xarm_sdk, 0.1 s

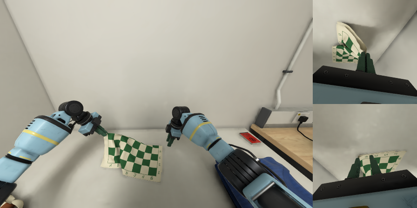R 647 -75 931, -1 25 -97, -100 -5 0, 28. L 635 292 1006, 25 -40 -88, 97 3 26, 2. Base. Head 0 25. Camera 176 0 1404, 91 0 -42, 0 -100 0
right.set_servo_cartesian([646.5, -75.0, 930.6, -179.8, 14.7, -87.1])
right.set_gripper_position(216)
left.set_servo_cartesian([635.0, 291.7, 1006.5, 163.6, 23.3, 85.0])
left.set_gripper_position(18)
base.move(0.0, 0.0, 0.0)
head.move(0.0, 25.1)

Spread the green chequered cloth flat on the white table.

right.set_servo_cartesian([652.7, -53.6, 923.7, -179.6, 14.6, -87.2])
left.set_servo_cartesian([635.0, 291.8, 1006.4, 163.5, 23.3, 84.9])
left.set_gripper_position(10)
base.move(0.0, -0.1, 0.0)
head.move(0.0, 25.2)
